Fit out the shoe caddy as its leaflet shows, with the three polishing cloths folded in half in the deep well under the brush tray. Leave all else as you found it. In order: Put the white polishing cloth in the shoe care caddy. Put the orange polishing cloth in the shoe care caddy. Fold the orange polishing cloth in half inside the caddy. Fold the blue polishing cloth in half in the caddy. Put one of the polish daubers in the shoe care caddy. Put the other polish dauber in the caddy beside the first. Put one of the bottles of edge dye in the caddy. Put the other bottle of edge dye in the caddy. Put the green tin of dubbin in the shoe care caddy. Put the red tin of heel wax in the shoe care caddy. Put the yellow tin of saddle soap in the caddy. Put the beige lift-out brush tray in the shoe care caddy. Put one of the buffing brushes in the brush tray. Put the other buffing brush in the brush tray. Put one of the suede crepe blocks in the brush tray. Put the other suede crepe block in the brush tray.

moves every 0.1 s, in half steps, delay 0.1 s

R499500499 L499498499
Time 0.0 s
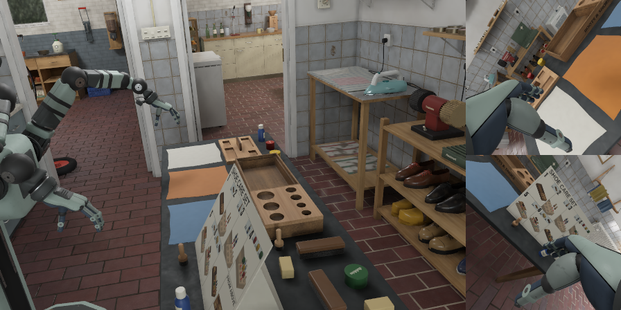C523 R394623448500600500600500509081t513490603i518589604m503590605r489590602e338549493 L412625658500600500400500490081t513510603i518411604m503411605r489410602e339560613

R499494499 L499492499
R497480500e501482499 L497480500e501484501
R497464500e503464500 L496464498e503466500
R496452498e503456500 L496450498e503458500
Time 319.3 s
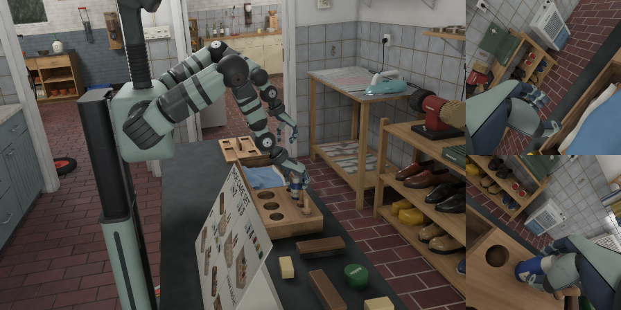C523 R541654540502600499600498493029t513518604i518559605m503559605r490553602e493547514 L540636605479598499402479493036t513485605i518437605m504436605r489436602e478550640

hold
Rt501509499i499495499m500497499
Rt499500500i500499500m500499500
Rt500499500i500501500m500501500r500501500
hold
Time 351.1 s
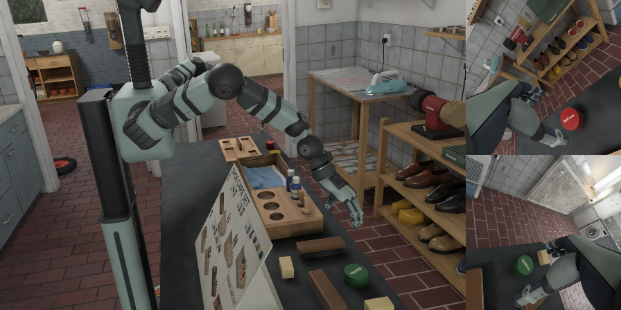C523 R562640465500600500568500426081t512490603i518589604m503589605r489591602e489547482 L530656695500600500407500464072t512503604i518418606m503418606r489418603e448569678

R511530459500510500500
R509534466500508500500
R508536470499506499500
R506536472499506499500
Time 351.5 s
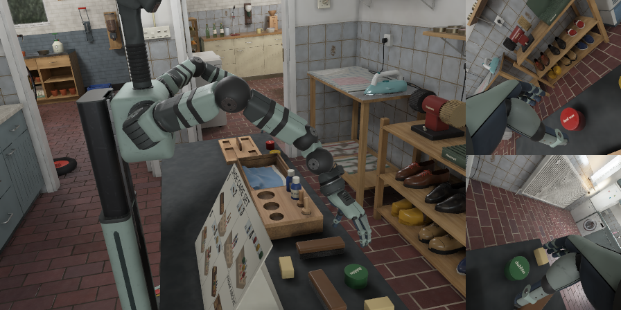C523 R564646457499600500563501422081t512490603i518589604m503589605r489591602e493555481 L530656695500600500407500464072t512503604i518418606m503418606r489418603e448569678

R505532476500506500500
R503526480501504499500
R503518486
R500510492500502500500
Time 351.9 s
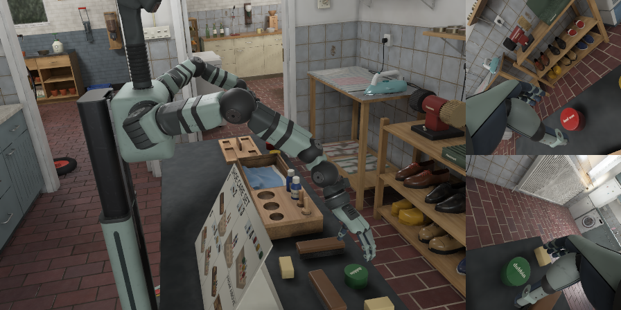C523 R566654452500600500560500420081t512490603i518589604m503589605r489591602e495563481 L530656695500600500407500464072t512503604i518418606m503418606r489418603e448569678

R499504496
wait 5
R497498497
hold
hold
hold
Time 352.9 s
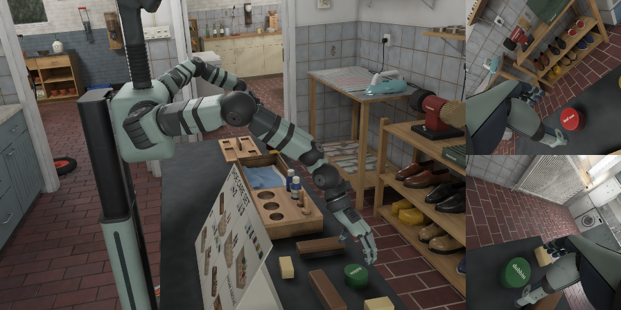C523 R567655451500600500559500419081t512490603i518589604m503589605r489591602e496565481 L530656695500600500407500464072t512503604i518418606m503418606r489418603e448569678

R497504497
R497508497
R499514499
R499520499
R500528497
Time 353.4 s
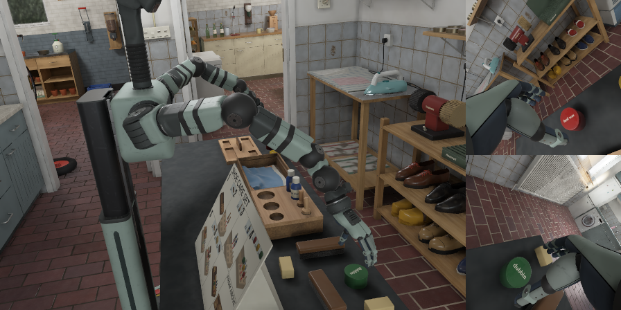C523 R567656450500600500559500419081t512490603i518589604m503589605r489591602e496567481 L530656695500600500407500464072t512503604i518418606m503418606r489418603e448569678

R500532497
R500532497
R500530497
R497528497
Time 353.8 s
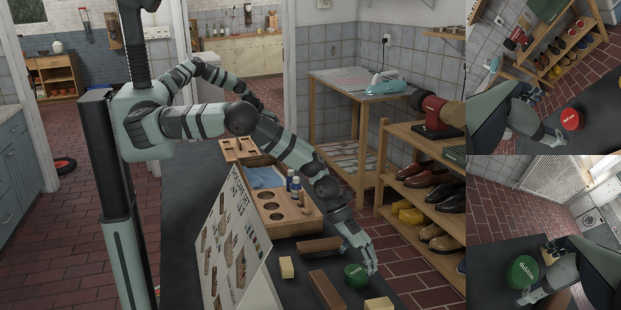C523 R567663450500600500559500419081t512490603i518589604m503589605r489591602e497573482 L530656695500600500407500464072t512503604i518418606m503418606r489418603e448569678

R496526498
R497522500
R497522500
R497520500
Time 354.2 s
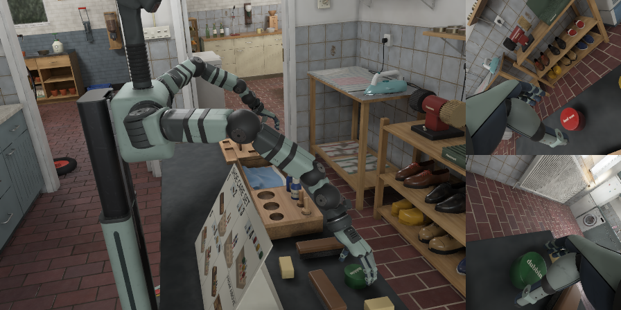C523 R567669450500600500559500419081t512490603i518589604m503589605r489591602e498578482 L530656695500600500407500464072t512503604i518418606m503418606r489418603e448569678

R497514500
R497510500
R499506499
hold
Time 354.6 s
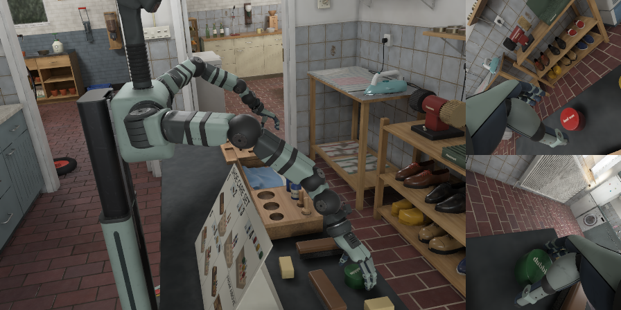C523 R567673450500600500559500419081t512490603i518589604m503589605r489591602e498581483 L530656695500600500407500464072t512503604i518418606m503418606r489418603e448569678

hold
hold
Rt500503501i500493501m500497500r500496500
Rt500504501i500492501m500495500r500495500
Rt500504501i500493501
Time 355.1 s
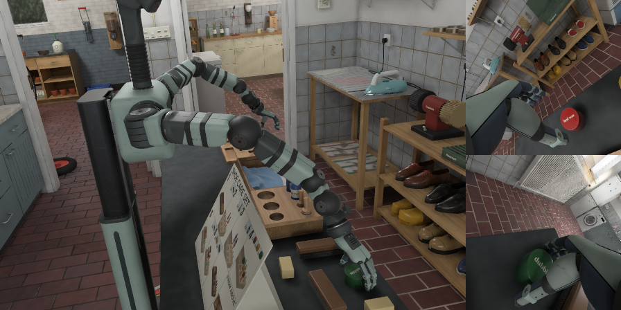C523 R567674450500600500559500419081t513491604i518585605m503588605r489588603e498582483 L530656695500600500407500464072t512503604i518418606m503418606r489418603e448569678

Rt500505501i500495500m500495500r500496500
Rt500506500i500495500m500495500r500496500
Rm500495500
Rt500504500i500495500m500495500r500496500
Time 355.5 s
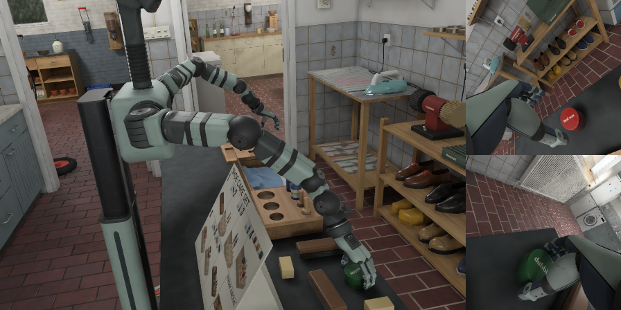C523 R567674450500600500559500419072t513496605i517578605m503583605r489584603e498582483 L530656695500600500407500464072t512503604i518418606m503418606r489418603e448569678

Rt500504500i500495500m500495500r500496500
Rt500505500i500495500m500495500r500496500
Ri500495500m500495500r500496500
Rt500504500i500495500m500495500r500496500
